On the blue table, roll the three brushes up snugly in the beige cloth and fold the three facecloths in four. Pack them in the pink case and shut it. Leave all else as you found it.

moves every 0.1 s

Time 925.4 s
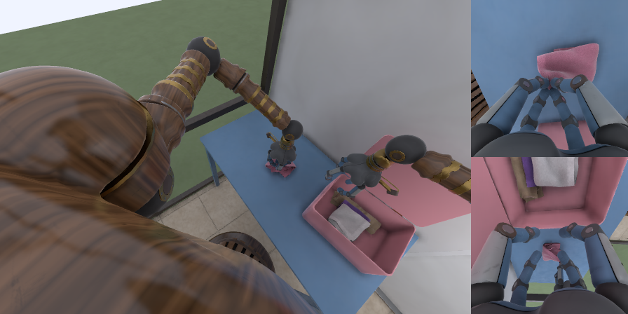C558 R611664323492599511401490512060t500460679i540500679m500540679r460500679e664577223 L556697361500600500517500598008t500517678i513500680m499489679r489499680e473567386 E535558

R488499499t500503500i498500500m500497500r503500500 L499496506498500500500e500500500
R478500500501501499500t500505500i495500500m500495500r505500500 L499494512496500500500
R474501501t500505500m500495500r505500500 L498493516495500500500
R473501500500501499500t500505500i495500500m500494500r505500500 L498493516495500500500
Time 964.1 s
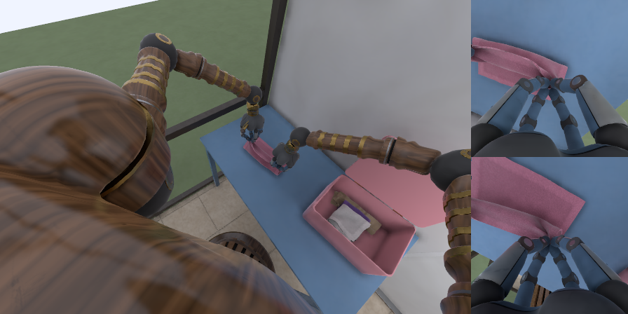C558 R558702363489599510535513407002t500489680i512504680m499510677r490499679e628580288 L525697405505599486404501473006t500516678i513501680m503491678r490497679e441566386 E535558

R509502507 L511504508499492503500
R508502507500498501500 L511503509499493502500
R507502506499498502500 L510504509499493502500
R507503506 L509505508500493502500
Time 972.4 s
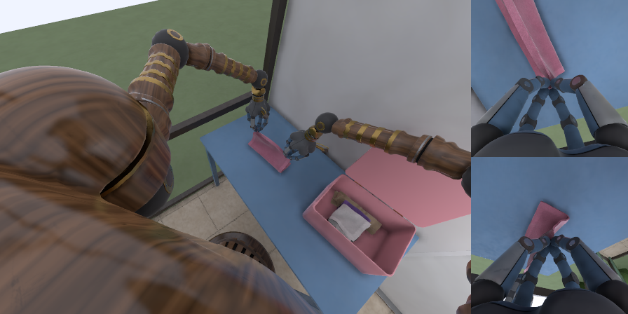C558 R570687371476596512411483457001t500489680i512504680m500510677r490500679e637576280 L531687417506598480450486415005t500516678i513502680m503491678r490497679e449563387 E535558

R488494488498500497500 L488493488502500501500
R488494488498500497500 L487493488502500501500
R487494488498500496500 L487494488502500501500
R488495489499500496500e493499507 L487495489e494494499
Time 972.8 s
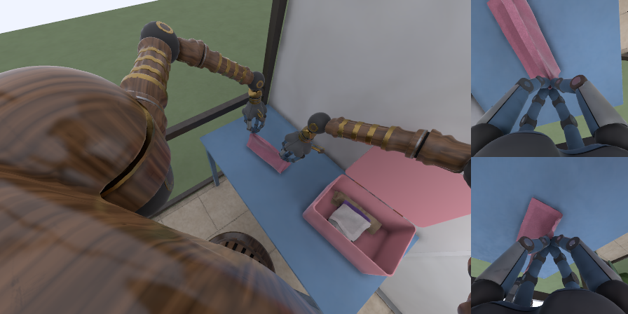C558 R565685367481598509410487458001t500489680i512504680m500510677r490500679e635572283 L526685412504598483450488414005t500516678i513502680m503491678r490497679e443558386 E535558

R489496489499500497500e494500506 L488495489502500500500
R488500488499500498500e493501507 L489499489
R489503488499500499500 L488502489501500501500
R488504489499500499500 L487503489
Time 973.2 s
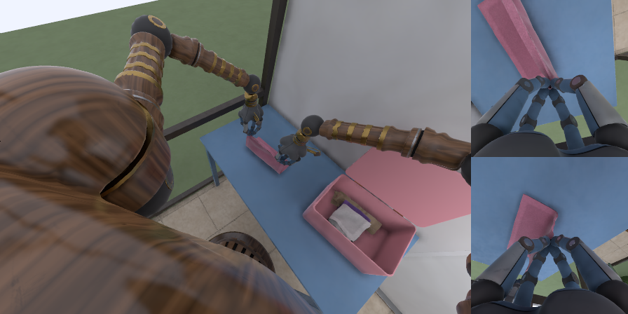C558 R560686363484598508410489458001t500489680i512504680m500510677r490500679e633570285 L521686408504599485450489414005t500516678i513502680m503491678r490497679e439555386 E535558

R489504489499500499500 L488504490
R489504488499500499500 L488504490
R490505489499500499500 L489505490501500500500
R494508494 L494507494e503508501
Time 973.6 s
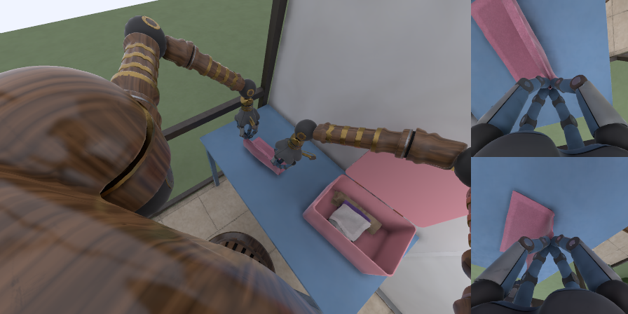C558 R556688359485599507410490458001t500489680i512504680m500510677r490500679e631571287 L516688405504599486450490414005t500516678i513502680m503491678r490497679e434555385 E535558

R500511498500500501500 L499510499e508512502
R506512501501500502500 L504512502499500500500e511518503
R509512503502500503500 L506512504498500500500
R510510505502500503500 L508508506
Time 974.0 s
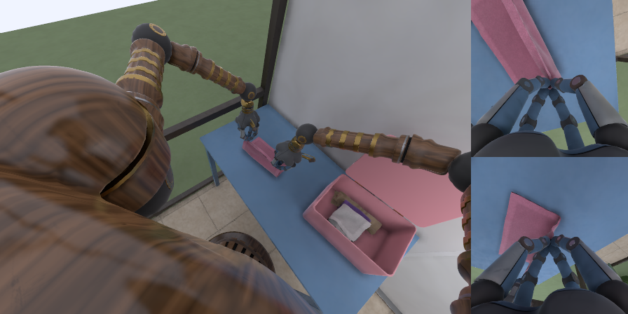C559 R557695360482598509410487458001t500489680i512504680m500510677r490500679e632575286 L518694406504599484450488414005t500516678i513502680m503491678r490497679e437559385 E535558

R511507507502500503500 L510506508499500500500
R513505508501500503500 L511504509498500499500
R513505508501500504500 L512505508498500499500
R513505508502500504500 L511505509499500500500
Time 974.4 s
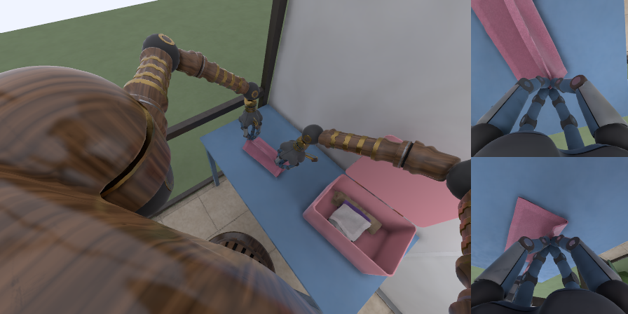C558 R562698364477597510411483457001t500489680i512504680m500510677r490500679e634580283 L523697410505598480450485415005t500516678i513502680m503491678r490497679e441566386 E535558

R513505508502500503500 L511505508498500500500
R513507507502500503500 L511505508e517519500
R512508506503500504500 L510508507499500499500e519517500
R511508507503500504500 L510508507499501499500
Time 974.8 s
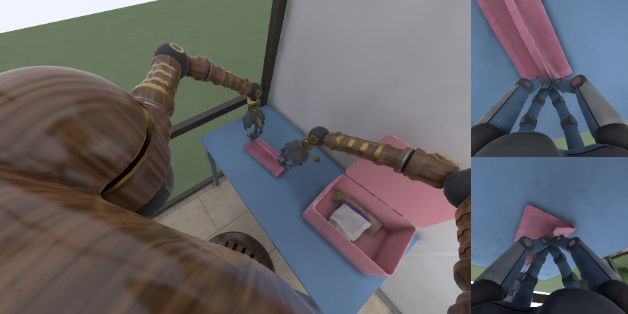C559 R567702368472595513412480456001t500489680i512504680m500510677r490500679e635585279 L527701414506597477450483415005t500516678i513502680m503491678r490497679e447572386 E535558

R511509506502500504500 L510508507498500499500
R512509506502501504500 L509508507
R510508506502501504500 L508508506499500500500
R506503504 L505503503
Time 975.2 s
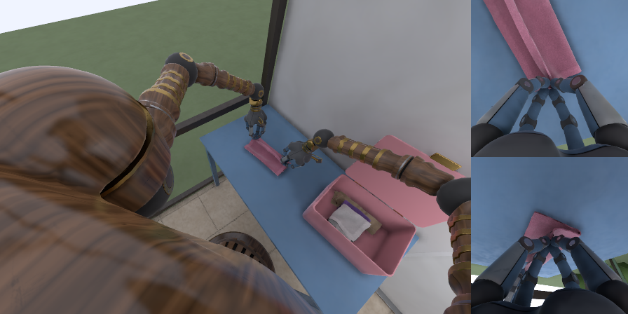C559 R570706371467593515413476457001t500489680i512504680m500510677r490500679e636592276 L531705417506597475450481416005t500516678i513502680m503491678r490497679e453579385 E535558

R502500500501500501500
L500497499
hold
hold
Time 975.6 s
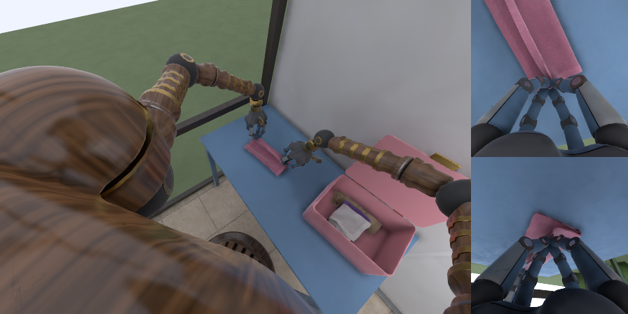C558 R571706372466593516413476456001t500489680i512504680m500510677r490500679e636592276 L531705417506597475450481416005t500516678i513502680m503491678r490497679e454579385 E535558

R503500501499502501500 L503500500499498501500
R506502502497504503500 L506502502498495503500
R506503503496504504500 L506503504498494505500
R506503503496504503500 L506503504499494505500
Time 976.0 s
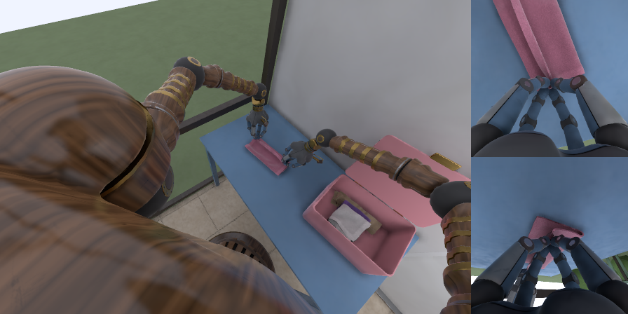C558 R573707373463592514413471461001t500489680i512504680m500510677r490500679e635595276 L533707419504596472456477413005t500516678i513502680m503491678r491497679e459582385 E535558

R505502503496505503500 L505503503499494504500
R505502503497505503500 L505503502499494504500
R506503503496504503500 L505503503499494505500
R506503503495504504500 L505504502498494505500
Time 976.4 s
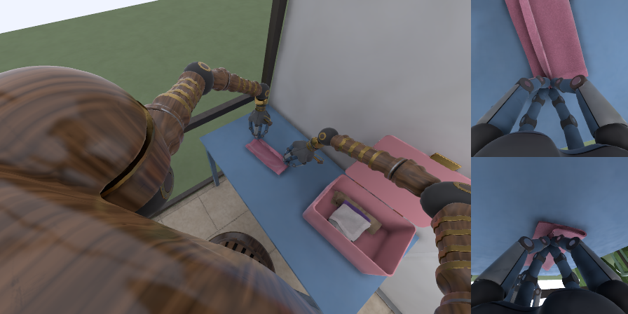C558 R575710375459591510412463470001t500489680i512503680m500510677r490500679e632598277 L536710421500595470467472410005t500516678i513502680m504491678r491497679e467585384 E535558

R506504502496505504500 L505505502498494505500
R505505502496505503500 L505505502499495505500
R504504502495505503500 L505504502499495505500
R504504502495504503500 L504503501498495505500
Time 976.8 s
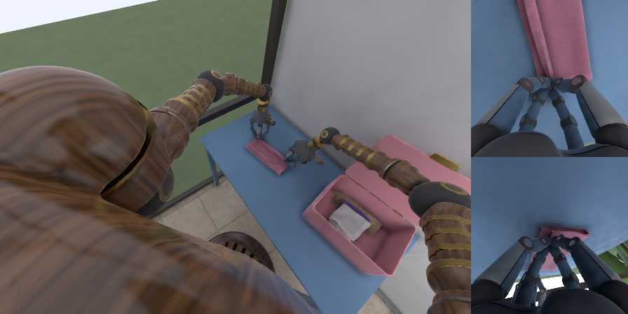C559 R577712376455589507412457480001t500489680i512503680m500510677r490500679e628602278 L537713422495594467477466409005t500516678i513503680m504492678r491497679e476591381 E535558

R503502501497503502500 L502501500
hold
hold
hold
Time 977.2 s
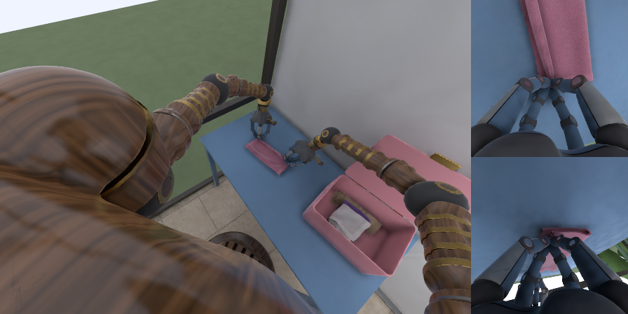C558 R577713377454588506412455482001t500489680i512504680m500510677r490500679e626603279 L538713422494594466478465409005t500516678i513503680m504492678r491497679e480593379 E535558

hold
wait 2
L500497497
hold
hold
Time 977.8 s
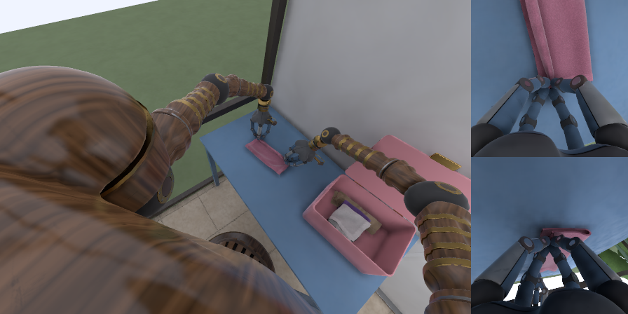C559 R577713377454588506412455482001t500489680i512504680m500510677r490500679e626603279 L538713422494594466478465409005t500516678i513503680m504492678r491497679e480593379 E535558

hold
R501498498500501498500t500510493i484496490m500490494r512500492 L500497498502499500500t500493495i485497490m496510493r511503492
R501498498499502495500t500495499i498496495m500503498r498500497 L500497498504499500500t500502498i498497495m496497498r498503497
R500498498499502494500t500485499i514496499m500517501r483500500 L499497499504499499500t500512500i515497500m496481502r483503500
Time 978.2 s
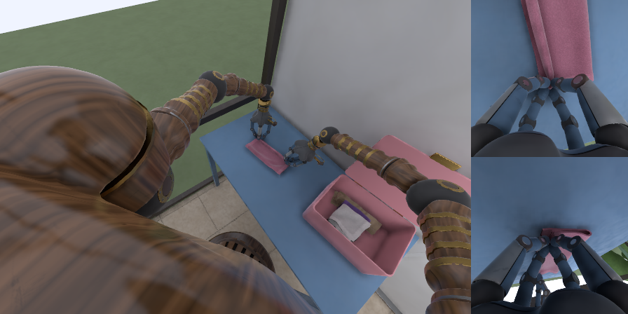C558 R577713377458590506410459484006t500486679i513502679m500511676r488499677e627602280 L538713422495595469479469407009t500518677i514502678m503490676r489498677e478591380 E535558

R499498498499503493500t500481499i520497501m500522502r481501500 L499498499504499499500t500515502i519498501m496480502r478503502e499497500
R500498498498503493500t500484499i520498501m500519503r482501502 L500497499505499500500t500513502i518499501m498481502r481501502
R500498498498502494500t500492500i516499500m500509502 L501497498505499500500t500505501i508500500m500490501r490500501
R501498499499503494500t500495501i506500500 L500498498504499499500t500501500
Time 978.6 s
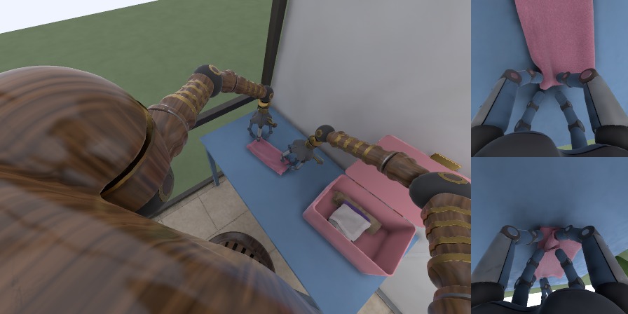C559 R578713377467594505406468489043t500469678i534500678m500532679r469500679e626597283 L538713423496597476480475405044t500532679i532500679m500469679r469500679e474587382 E535558

R500498499499503494500i500500501 L500497499504499499500e496505499
R500498498498502494500i497500500 L500498498504499499500
R500498498498502494500i497500500 L500498498504499499500
R500499498499503494500 L500498499504500499500e497504499
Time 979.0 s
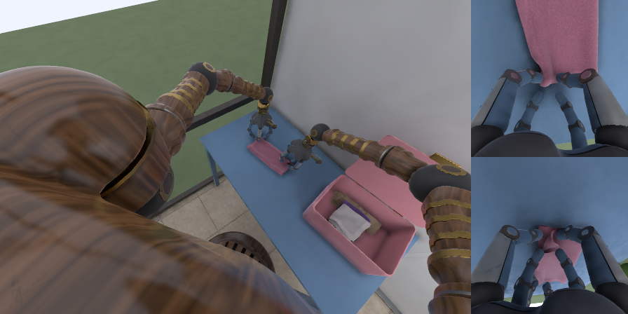C559 R578714376475597504403475493046t500467679i533500679m500532679r468500679e625593286 L538714423497598481481480404044t500532679i532500679m500468679r468500679e470585383 E535558

R500498498499503494500 L501497498505500499500
R500498498498503494500 L500498498505499500500
R500498498498503494500 L500497499504499500500
R500499498498502494500t500501500 L500498499504499499500
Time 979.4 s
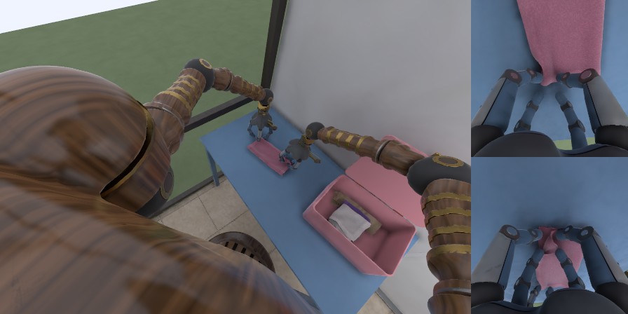C559 R579714376485599502401485499046t500467679i532500679m500532679r468500679e622589290 L538713423498599488482488402044t500532679i532500679m500468679r468500679e467583384 E535558

R500498499499502494500 L500498499504499499500
R499498499499501496500
Rt500501500 L500497498501500500500
hold
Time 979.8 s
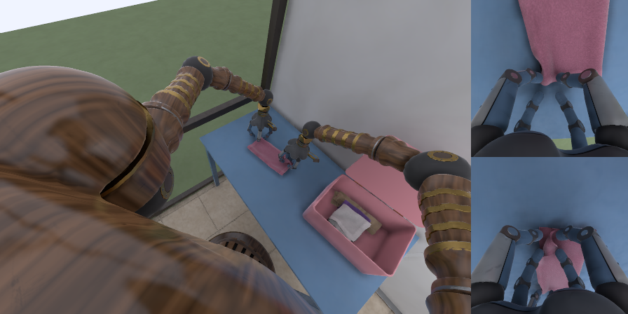C559 R579714376490599501401490500045t500468679i532500679m500532679r468500679e620588292 L538713423499600491483491402044t500532679i532500679m500468679r468500679e466581384 E535558

hold
R503498498 L501496499
R506499498 L501493500
R507499498 L502492500
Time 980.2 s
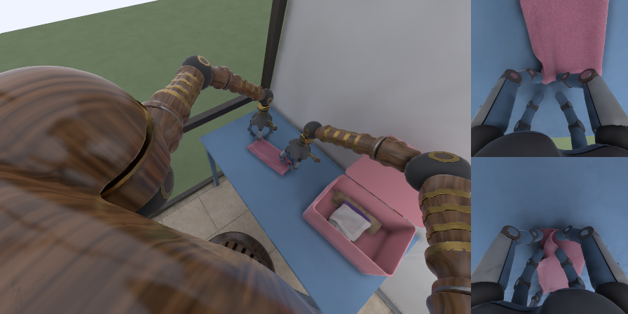C559 R581714376490599501401490500044t500468679i532500679m500532679r468500679e620588292 L539712424499600491483491402044t500532679i532500679m500468679r468500679e466580385 E535558

R507499498 L502492499
R508499498 L501492499
R510499498 L500491499
R511498498 L500491498
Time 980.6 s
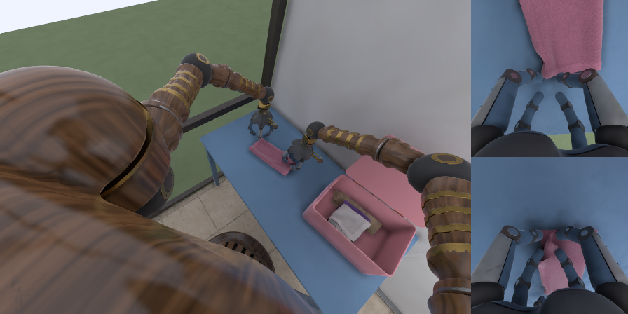C559 R585714376490599501401490500044t500468679i531500679m500532679r468500679e622588291 L539709424499600491483491402044t500532679i532500679m500468679r468500679e466579385 E535558

R511498498 L500491498
R511498498 L501491499
R511499498 L501491499
R511499498 L500491499
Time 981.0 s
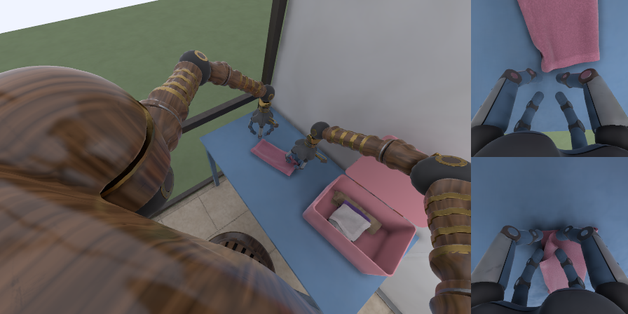C559 R589714376490599501401490500044t500468679i531500679m500532679r468500679e623588289 L539707424499600491483491402044t500532679i532500679m500468679r468500679e465577385 E535558

R511498497i501500500 L500491499
R511498497 L501491499
R511499498i501499500 L501491499
R511499498 L500491499e508500500
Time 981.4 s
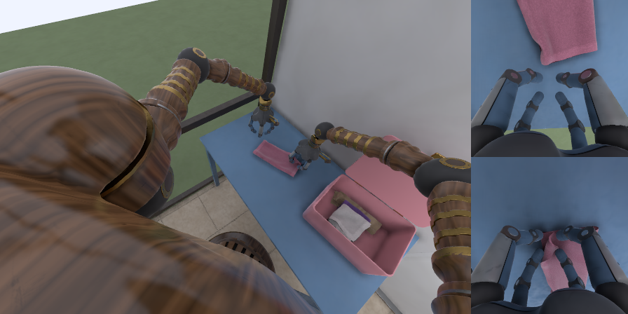C559 R594715375490599501401490500044t500468679i532501679m500532679r468500679e625589288 L539704424499600491483491402044t500532679i532500679m500468679r468500679e464575386 E535558

R510497498 L499491498
R508491498 L499489498
R505485498 L497487499
R502481499 L496486499
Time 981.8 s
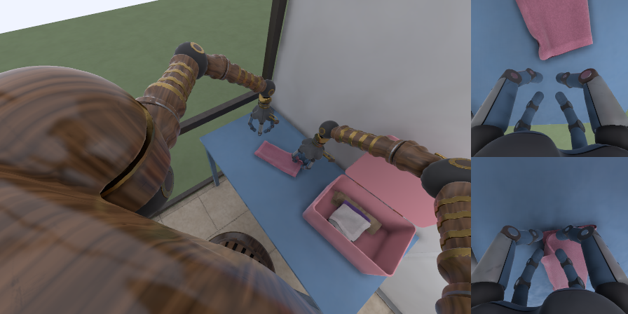C559 R597712375490599501401490500044t500468679i532500679m500532679r468500679e627587286 L538700424499600491483491402044t500532679i532500679m500468679r468500679e462571386 E535558

R500481498 L496487499500501500500
R496481495501501500500 L495489499500504500500
R490480491 L493490498501507500500
R487479490501500500500 L493490498501508499500
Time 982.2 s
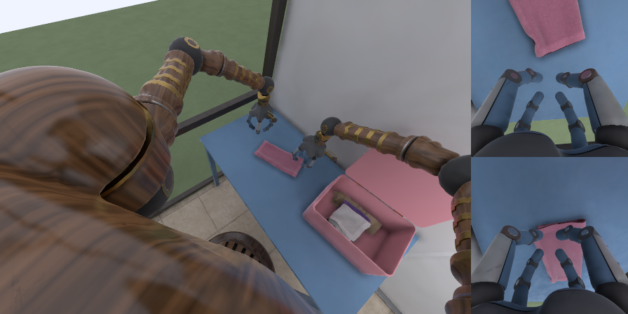C559 R594703373490599502401490501044t500468679i532499679m500532679r468500679e631580285 L536696424499600492475492403044t500532679i532500679m500468679r468500679e459568387 E535558

R486480490 L493490498501508499500
R486480491501500500500 L492491498501508500500
R487480491501500500500 L493491498501508500500e499498500
R487480490501500500500 L494491498501509499500e498497500
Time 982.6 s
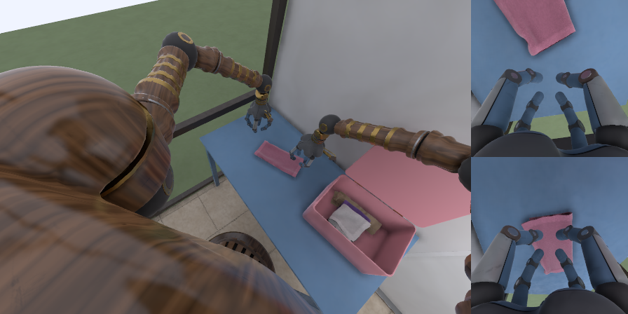C559 R588695369491599504400491501044t500468679i532499679m500532679r468500679e634573284 L533692424499600494463494407044t500532679i532500679m500468679r468500679e455565387 E535558

R488481490 L494491497501508499500
R492488493500500500500 L496494497
L499496499500501500500
R500498499
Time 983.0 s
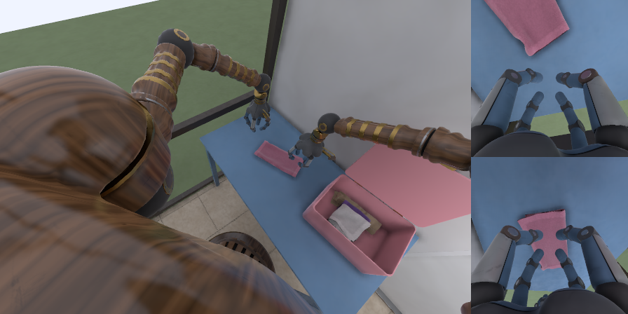C558 R586691368491599505400491501044t500468679i532499679m500532679r468500679e635569283 L531691424499600494458494409044t500532679i532500679m500468679r468500679e453563387 E535558

hold
L500498498
hold
Rt500496501i506501502m500504501r494500502
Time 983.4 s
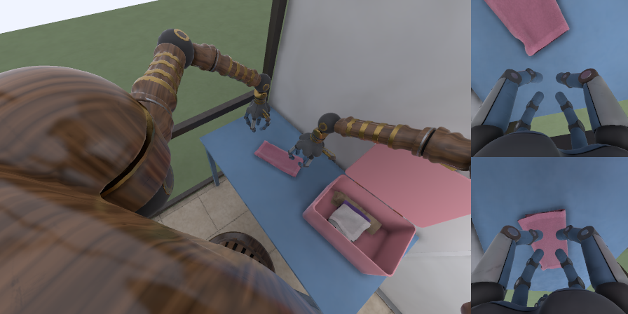C559 R586691368491599504400491500044t500468679i532499679m500532679r468500679e635569283 L531691424499600494458494409044t500532679i532500679m500468679r468500679e453563387 E535558

Rt500477506i525501506m500522506r474500507
Rt500453507i574500501m500550506r425500501
Rt500439501i597500483m500561500r403500482
Rt500452495i572500480m500554494r428500479
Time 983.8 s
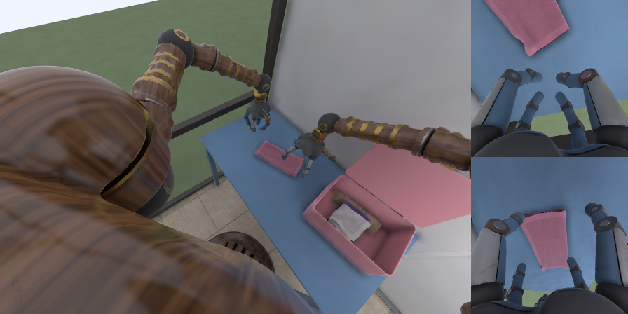C559 R586691368491599504400491500157t500410685i617500677m500587685r383500677e635569283 L531691424499600494458494409044t500532679i532500679m500468679r468500679e453563387 E535558

Rt500470493i535500483r465500482
Rt500485495i516500489r484500489
Ri513500490m500505498r488500490
hold
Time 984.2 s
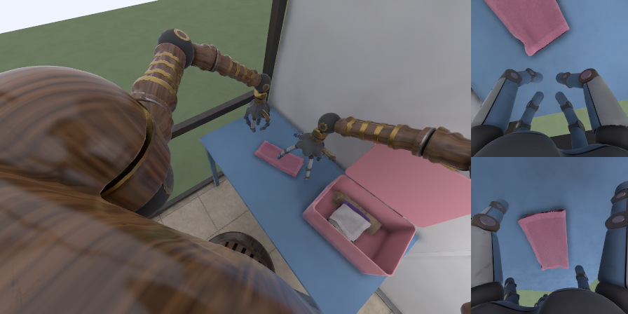C559 R586691368491599504400491500196t500389679i643500660m500609679r358500661e635569283 L531691424499600494458494409044t500532679i532500679m500468679r468500679e453563387 E535558

Rt500501500
R499499499500501500500t500510501m500495500r496500496 L499497499500504500500t500505500i505500500m500494500r495500500
R497500501500502499500t500514500m500489500 L498496499501510499500t500511500i511500500m500489500r489500500
R496500502500503499500t500511500m500489500 L497495498501513498500t500515500i515500500m500485500r485500500
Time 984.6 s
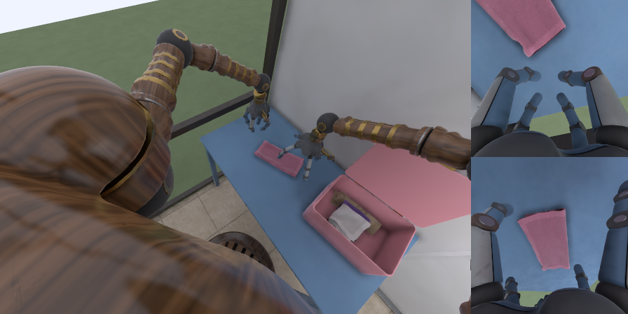C558 R585692368491600504400491502185t500399679i645500659m500603679r359500662e634569284 L531691424499600494452495413054t500537679i537500679m500463679r463500679e452563387 E535558

R495499503500504499500t500508499m500490499 L497495498500514498500t500517500i517500500m500483500r483500500
R496500503500504499500t500505500m500489500 L497495498500515498500t500512500i513500500m500487500r487500500
R497500502499503499500t500505500m500489500 L497495498500515499500m500492500e501505500
R496500502499503499500t500506500m500488500 L497495498500514499500e502502500
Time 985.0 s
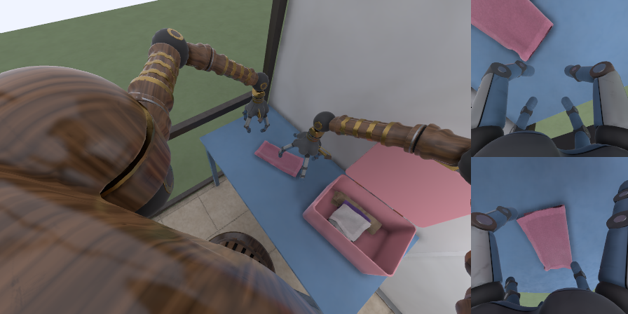C559 R583692370493600503401493508159t500409679i645500659m500587679r359500662e632569286 L529689424501600494431497428089t500554679i554500679m500446679r446500679e449562387 E535558

R495500503500504499500t500507500m500489500 L497495499500514498500
R496500502500504499500t500507500m500489500 L497495499500515498500
R496500502500503499500t500508500m500488500 L496496498500515499500
R496500503500503499500t500508500m500488500 L496495498500514499500
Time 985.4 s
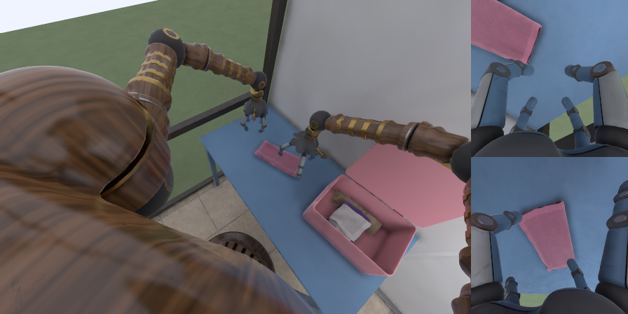C559 R582693372495600503401494513138t500417679i645500659m500575679r359500662e629570289 L528688424502600494418498443090t500555679i555500679m500446679r446500679e446563387 E535558

R496500502499504499500t500508500m500488500 L497495498500514498500
R496500502499504499500t500508500m500488500 L498495498500514498500e501504500
R495500502500504499500t500508500m500488500 L497495499501514499500
R495500502500503500500t500509500m500488500 L497495499501514499500
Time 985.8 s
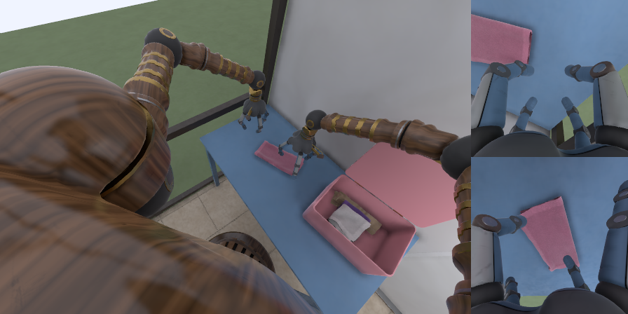C559 R579694373496600502402496520110t500429679i645500659m500558679r359500662e626570291 L526687424503600494406501465090t500555679i555500679m500445679r446500679e444562386 E535558

R496500502500503500500t500512500m500488500 L496495499500514498500
R496499503500504499500t500512500m500487500 L496495499500515498500
R495500502500504499500t500512500m500487500 L497495498500515499500
R495500502499503499500t500512500m500488500 L497495498500514499500
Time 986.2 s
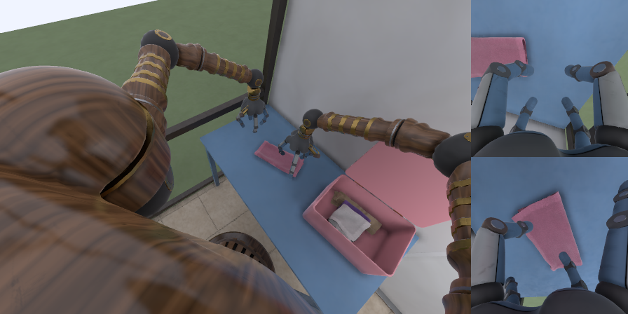C559 R578695375497600502403497525079t500445679i645500659m500543679r359500662e624571293 L525686424504600493401503487090t500555679i555500679m500445679r446500679e441563386 E535558

R496500502499503499500t500512500m500494500 L497495498500514498500e500506500
R496500503500504499500t500512500m500496500 L497496498500514498500e501504500
R496500502500504499500t500512500 L497496498500514498500
R496500502500503499500t500503499i501500499m500493498r495500496 L497495498500514499500
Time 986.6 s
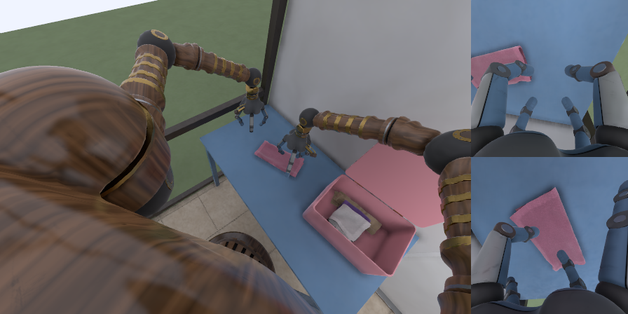C559 R576696377499600501405499530060t500459679i645500659m500538679r359500662e620572295 L524685424505600492400506506090t500555679i555500679m500445679r446500679e439563385 E535558

R496500502500503499500t500502500m500499500r495500495 L497495498500515499500
R496500502500504499500t500502499m500498499 L497495499501515498500
R497500502500504500500t500508498i499500500m500493497r499500499 L498496499501514498500
R497501501500503500500t500501500i502500498m500502500r496500496 L498496499500514498500e502505500
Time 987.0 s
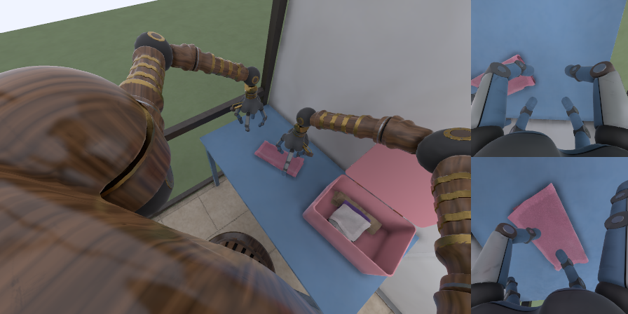C559 R574697378500600501407500536048t500464677i642500662m500532677r359500662e618573297 L523683424506599491405509531090t500555679i555500679m500445679r446500679e436564385 E535558

R498501501500502500500t500499500m500501500 L499496499500514498500
R498501501500502500500t500499501m500505502r495500496 L499495499501514498500
R498501501500503500500i505500496 L499496498501514497500
R498502500500503500500 L499496499501514497500
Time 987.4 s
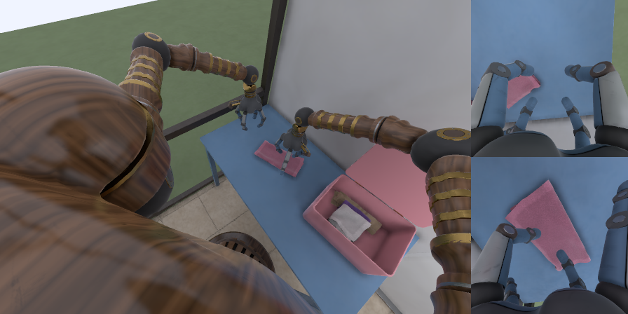C559 R573698379500600500408500540054t500463678i645500659m500536679r357500660e616574298 L522682424508599490415512551090t500555679i555500679m500445679r446500679e434564385 E535558

R498502500500503500500i502500498r496500496 L498496499501514498500
R497502501 L499496499501514498500e502506500
R498502501501502500500r497500497 L499496498500514498500e503504500
R498501500501503500500r496500496 L499496499500514498500
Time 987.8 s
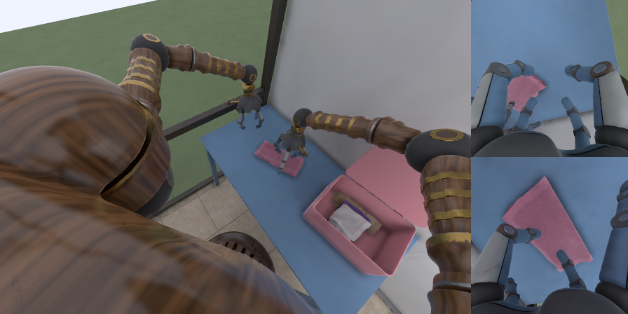C559 R572700380500600500409500542054t500463678i646500658m500536679r357500660e615576299 L521682424509599489427514567090t500555679i555500679m500445679r446500679e433565384 E535558

R498501500500503500500 L499496499501514498500
R498502500500503500500 L499497498501514497500
R498501501500503500500r497500497 L499496499501514497500
R498501501500502500500 L499496499501514498500
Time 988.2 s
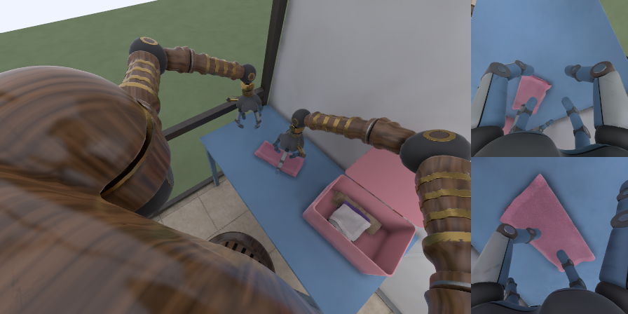C559 R571702381500600500412500547054t500463678i646500658m500536679r358500661e613577300 L521681424510599488446515583090t500555679i555500679m500445679r446500679e431567384 E535558

R498501501501502500500 L499496499501515498500e505506501
R498502501501503500500r497500497 L498496499501515498500e502505500
R498502500500503500500 L498496499501514498500e502507500
R498501500500502500500 L499496498500514498500e503508500
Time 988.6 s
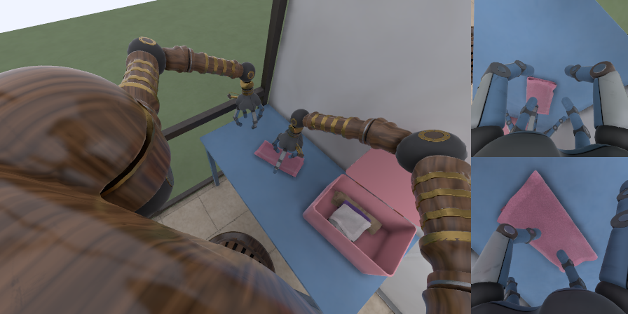C559 R571702382500600500413500550054t500463678i646500658m500536679r359500662e611578300 L520680424510599487464516592090t500555679i555500679m500445679r446500679e430567383 E535558

R498501501500502500500r497500497 L499496499500514497500e505508501
R498502500500503500500 L499496499501514497500
R498502500500503500500r497500497 L499496499501514498500
R498502500501503500500r497500497 L500496498501514498500
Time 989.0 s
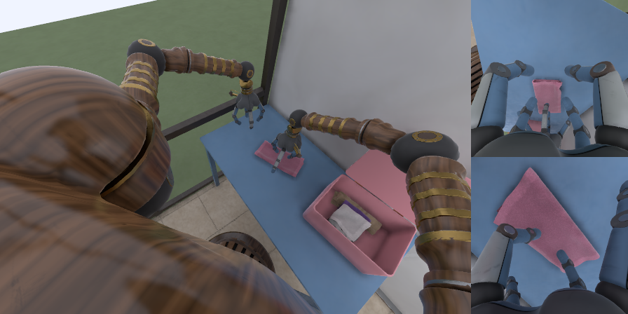C559 R570704383500600500416500554054t500463678i646500658m500536679r361500663e610580301 L520679425511598485489516598090t500555679i555500679m500445679r446500679e429568383 E535558

R498501501501503500500r494500494 L500496498501514498500
R498501501500502500500 L499496498500514498500
R498501501500502500500 L499496499500514497500e504506500
R498501500500502500500 L499497499501511498500
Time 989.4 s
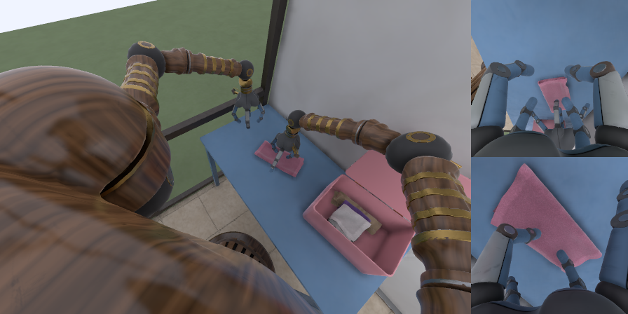C559 R569706384500600500418500557054t500463678i646500658m500536679r360500663e608581302 L519679425512598483511516598090t500555679i555500679m500445679r446500679e429570383 E535558

L499497499501505499500
L500498498500501500500
hold
hold
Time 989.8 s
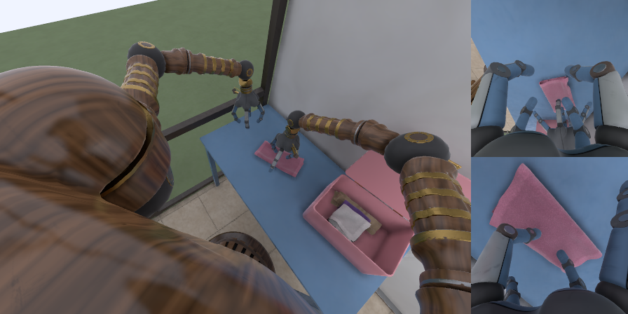C559 R568706384500600500418500558054t500463678i646500658m500536679r360500663e607582302 L519679425511598483513515598090t500555679i555500679m500445679r446500679e429570383 E535558

R500504499
R500509498
R499512498
R499511499
